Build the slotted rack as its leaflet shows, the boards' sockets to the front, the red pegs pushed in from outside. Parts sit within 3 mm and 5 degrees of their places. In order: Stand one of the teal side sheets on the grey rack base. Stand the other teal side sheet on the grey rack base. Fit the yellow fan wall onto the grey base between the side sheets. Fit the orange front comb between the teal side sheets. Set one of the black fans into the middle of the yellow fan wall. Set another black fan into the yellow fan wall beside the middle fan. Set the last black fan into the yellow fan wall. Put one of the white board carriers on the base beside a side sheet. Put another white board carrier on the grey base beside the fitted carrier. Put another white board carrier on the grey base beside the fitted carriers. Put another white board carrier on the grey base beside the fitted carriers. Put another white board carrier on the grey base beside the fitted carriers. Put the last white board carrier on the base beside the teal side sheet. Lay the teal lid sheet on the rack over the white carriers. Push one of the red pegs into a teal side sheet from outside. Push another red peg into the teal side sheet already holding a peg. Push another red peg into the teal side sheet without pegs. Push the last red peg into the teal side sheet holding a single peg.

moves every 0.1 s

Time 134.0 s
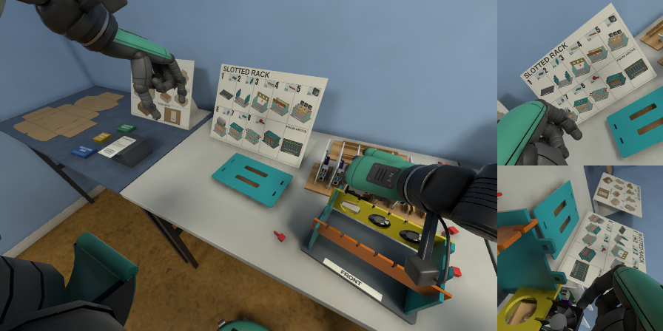C544 R554584317540574554420499560030t518514624i515574625m506545562r490543556l478542551e614553219 L454541340500600500454500411036t515488625i515418625m506456574r490460566l479461559e379534279 E528537

R499513498
R500508498
hold
R500500500
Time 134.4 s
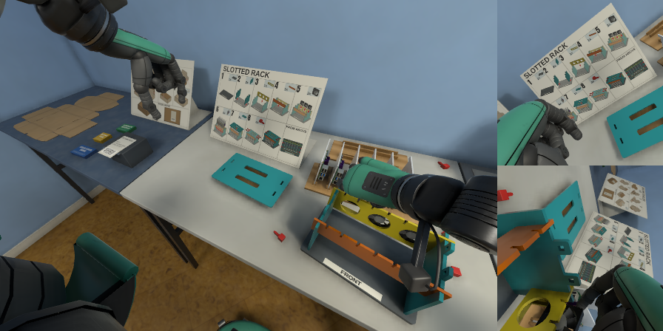C544 R553587316540575554420500560030t518514624i515574625m506545562r490543556l478542551e614554219 L454541340500600500454500411036t515488625i515418625m506456574r490460566l479461559e379534279 E528537

hold
hold
R499500500500501501500
R499502500501502502500
R499503500
